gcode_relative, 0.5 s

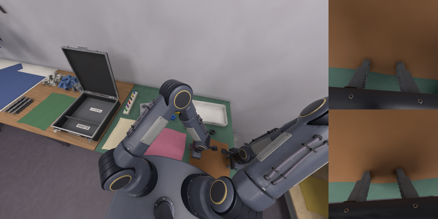R 270 -342 816, 1 0 -100, 100 -1 1, 45. L 277 -124 814, 0 0 -100, -100 1 0, 46. Base. Head 14 54. Camera 43 15 1577, 57 14 -81, 24 -97 0

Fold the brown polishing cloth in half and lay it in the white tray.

T1 G91 G1 X0.2 Y-0.2 Z-3.0
T2 G91 G1 X-0.1 Y0.1 Z-0.6
